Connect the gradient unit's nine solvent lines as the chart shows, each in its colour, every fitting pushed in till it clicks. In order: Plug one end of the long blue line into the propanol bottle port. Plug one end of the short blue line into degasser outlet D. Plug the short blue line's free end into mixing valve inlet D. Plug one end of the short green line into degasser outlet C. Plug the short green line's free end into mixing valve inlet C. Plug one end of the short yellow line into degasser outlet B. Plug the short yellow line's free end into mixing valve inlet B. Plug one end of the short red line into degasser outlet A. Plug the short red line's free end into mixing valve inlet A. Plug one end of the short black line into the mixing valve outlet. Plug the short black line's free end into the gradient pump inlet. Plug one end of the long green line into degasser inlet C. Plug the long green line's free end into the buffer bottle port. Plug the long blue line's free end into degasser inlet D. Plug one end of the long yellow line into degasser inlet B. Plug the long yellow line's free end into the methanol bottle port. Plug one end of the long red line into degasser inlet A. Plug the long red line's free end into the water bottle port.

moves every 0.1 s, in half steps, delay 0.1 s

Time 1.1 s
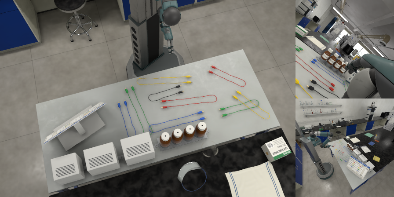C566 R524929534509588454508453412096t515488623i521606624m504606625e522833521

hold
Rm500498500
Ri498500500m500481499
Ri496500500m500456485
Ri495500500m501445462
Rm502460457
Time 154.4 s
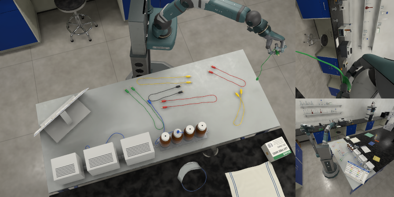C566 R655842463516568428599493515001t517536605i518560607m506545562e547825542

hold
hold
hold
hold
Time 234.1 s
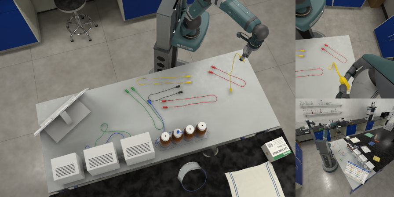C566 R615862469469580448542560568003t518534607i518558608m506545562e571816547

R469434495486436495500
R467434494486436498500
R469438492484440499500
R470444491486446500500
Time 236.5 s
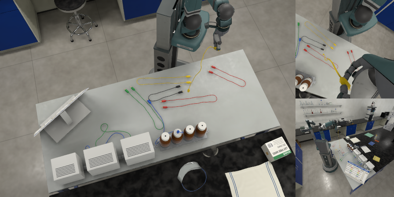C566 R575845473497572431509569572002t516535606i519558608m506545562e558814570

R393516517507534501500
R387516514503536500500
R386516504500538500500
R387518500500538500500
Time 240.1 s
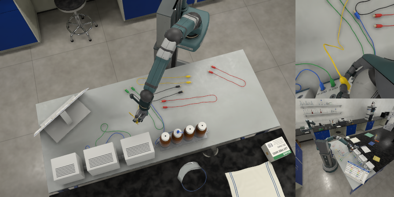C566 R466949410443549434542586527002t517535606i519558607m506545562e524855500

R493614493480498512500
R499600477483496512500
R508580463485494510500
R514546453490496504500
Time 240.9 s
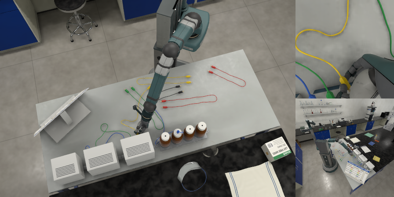C566 R467974400441533426534593514002t518535606i519558607m506545562e522873492

Rt501507498i502490493
hold
Rm500499501
hold
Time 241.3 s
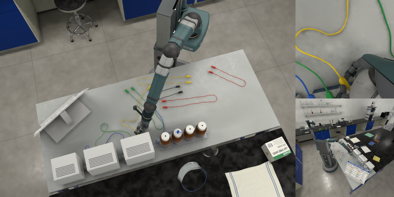C566 R467974399442533426534593514004t518534607i518558607m506546561e522873492

R501500499
R500500492496502499500
R500500486494506497500t500510495
R501500484494506497500
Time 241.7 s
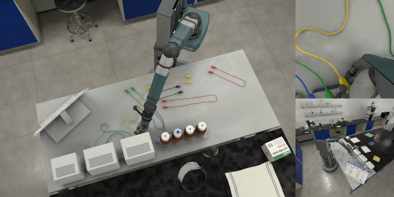C566 R467974398441532426534593512003t518533607i518558607m506545562e522874491

R502500486497504497500
R501500487497502497500
R503500489
R503500491
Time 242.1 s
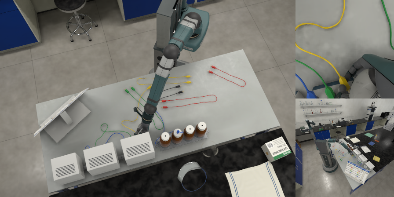C566 R467974396439531427536593509003t518533607i518558607m506545562e522876491

R503500491
hold
Rt500511495i502489493
Rt501513494i503487492
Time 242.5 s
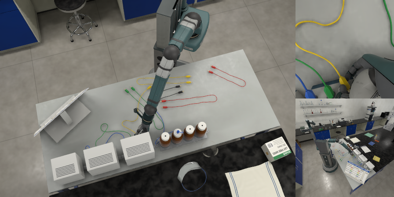C566 R467975394439531427537593509003t518534607i518558607m506545562e523877490

Rt501515492i503486491
R500498497501500499500
R500498497504498498500t500513494i503487492
R501498499507498498500t500510496i502489494
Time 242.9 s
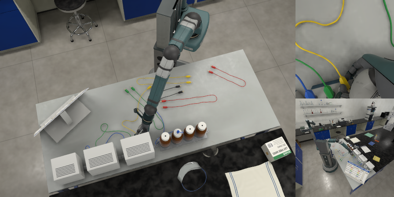C566 R468975394440532427537592510002t519534606i519558607m506545562e523878490

Rt499508497i502491495
R504496498t499507497i501492495
R506498500t499506498i501493496
R506496500t499505498i501493496
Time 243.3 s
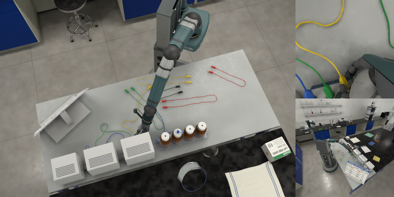C566 R468974394440534427538592513003t519534607i518558607m506545562e523877490

R507496498500500500500
R507496498t499505498i501494497
Rt498505498
Rt498504498i501495497
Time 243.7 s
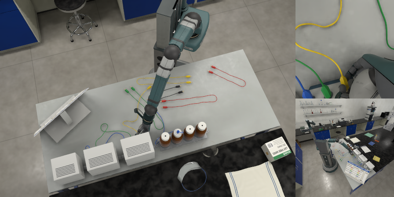C566 R469974394441535427538592513003t519533607i519558607m506545562e523877490

R500500497
R497500497
Ri501495498
hold
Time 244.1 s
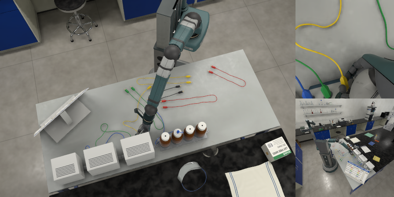C566 R469974394441535427538592513003t518533607i519558607m506545562e523877490

hold
Rt499507498i501494497m500500501
R500500497t500513494i502488493m500500502
Rt501520489i503482488
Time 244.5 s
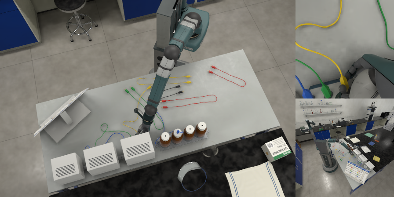C566 R469974394441535427538592513003t518533607i519558607m506545563e523877490

Rt502521488i504481487
Rt501521488m500500499
hold
hold
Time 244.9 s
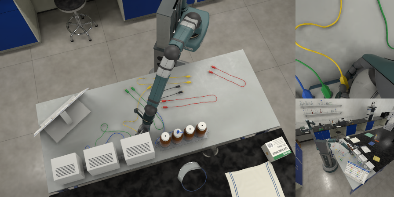C566 R469974394441535427538592513002t519534607i519558607m506545564e523877490

R501498496504498498500
R501496493508498497500
R503496491513498495500
R503496491511498497500
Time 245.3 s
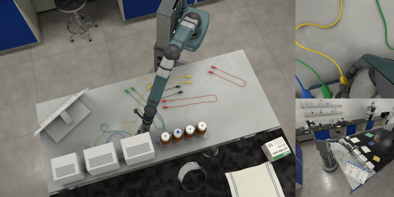C566 R469974394442538428539590517002t519534607i518558607m506545563e523878490

R501496490508498497500
R503496489506498497500
R502496486504498498500
R502496486503496500500
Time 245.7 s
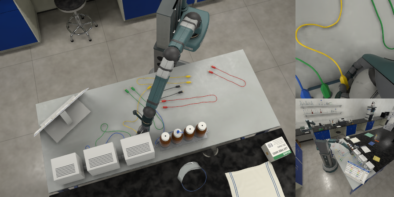C566 R469974393444544430541588523002t519535606i518558607m506545563e523881489

R504494484503496500500
R504492484503498500500
R504492482
R504494482500500500500t500520487i504481488
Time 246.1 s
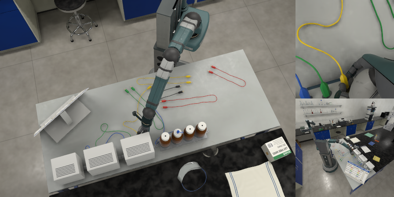C566 R469974392445546430541587526001t520535606i518558607m506545563e523883489

R502494486
hold
R504494484
hold
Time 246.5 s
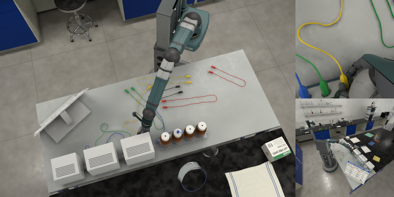C566 R470974392445547431541587526001t521536606i519559607m506545563e523884488

hold
R501498493
R500498500
R500498503
hold
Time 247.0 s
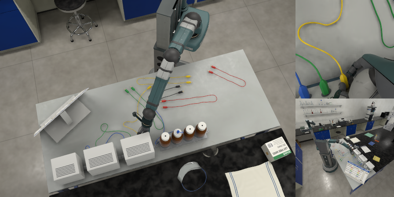C566 R470974392445546430541587526001t521536606i519559608m506545563e523883489

hold
R501500499t499515491i503485491
R503500497t500505497i501494497
Rt500499500i500501500
Rt500497500i500503500
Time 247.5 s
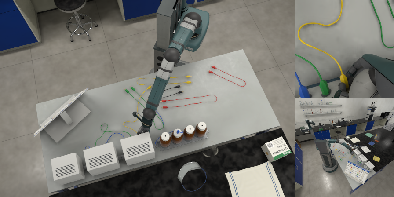C566 R470974392445546430541587526002t521535606i518559608m506545563e523883489

Rt500495500i500505500
Rt498494502i499506500m500499505
Rt496494502i499504500m500498507
Rt495495501m500499507
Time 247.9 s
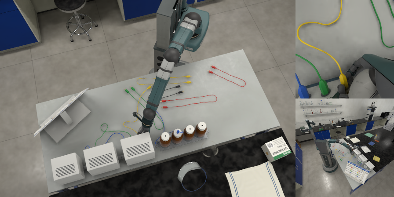C566 R470974392445546430541588525010t521529607i518565608m506544567e523883489

Rm500500506
Rt495496499i500499500
Rm500500503
Rt495497500
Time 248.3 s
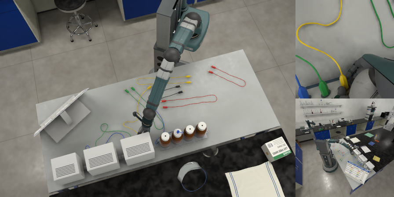C566 R470974392445546431541588525011t519528606i517565608m506543574e523883489

Rt495497500
R500494500t494495501i500502500
R513484515
R525474529501500499500t494495501
R528472535503516489500
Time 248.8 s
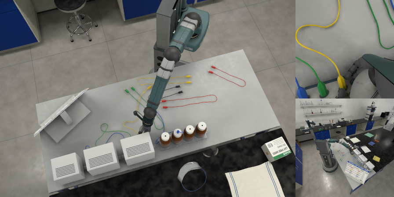C566 R472973394445546430541588525016t515525606i517567608m506543574e524880489

R525478532504534479500t500501500
R523482528506548473500t504503500
R523482528508554472500t504503500
R525480529508558472500t503502500
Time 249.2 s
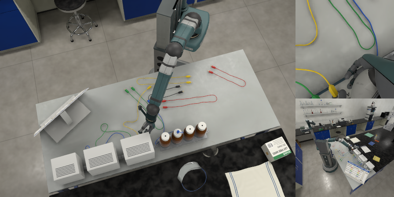C566 R477968401437556447559580514015t515525607i517567608m506543574e526871491

R523482531508560474500
R522484529508560477500
R522486529509560479500
R521486531511560480500
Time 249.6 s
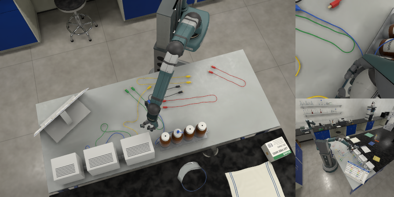C566 R482965408432570479573567489014t517526607i517567608m506543574e528868491

R519488529509562481500
R516490529511562483500
R515490531511562486500
R515490531512562487500
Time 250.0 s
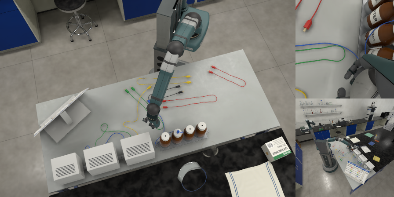C566 R486963417442580517569559458014t517526607i517567608m506543574e528868491

R515490531514562488500
R515494531512562490500
R513494532514562491500
R512494534514564494500
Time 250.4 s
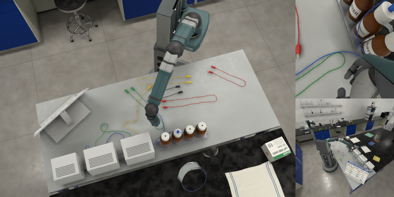C566 R490962423460580543552559438014t517526607i517567608m506543574e527869491

R509494534515564495500
R509496534515562495500
R509496534517562497500
R511496532516560498500
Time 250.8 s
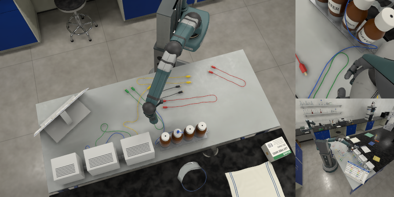C566 R493961431487576564523565428014t517526607i517567608m506543574e525869492

R509496531516556501500
R508498530516550501500
R506498525513542501500
R505498515507524501500
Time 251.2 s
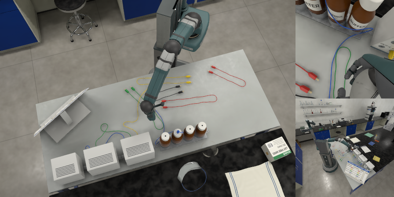C566 R496960439516567572493574433014t517526607i517567608m506543574e523868493

hold
hold
R500500500500500500500
R500500500
B495500506
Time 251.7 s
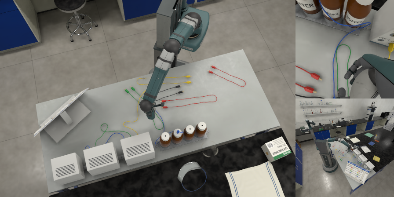C566 R496959439519567572490574434014t517526607i517567608m506543574e523867494

B485500516
B473499528
B463499538
R500500500 B453498547
